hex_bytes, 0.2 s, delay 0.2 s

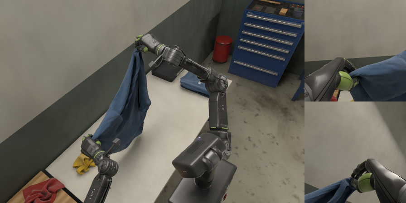R -100 562 900, -56 60 57, -44 -80 42, 1, tips 16 43 122, 21 59 125, 4 58 125, -13 54 122, -28 55 109. L -332 850 566, -16 65 74, 82 51 -26, 0, tips 16 -43 122, 21 -59 125, 4 -58 124, -13 -54 122, -28 -57 109. Base. Camera 1294, -4 73 69, 100 6 0

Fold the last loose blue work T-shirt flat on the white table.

7887C57F681A82E7EAFFF80080080080080080080080080080080080080080080085173E6CC82B75889BFFF800800800800800800800800800800800800800800800800800800
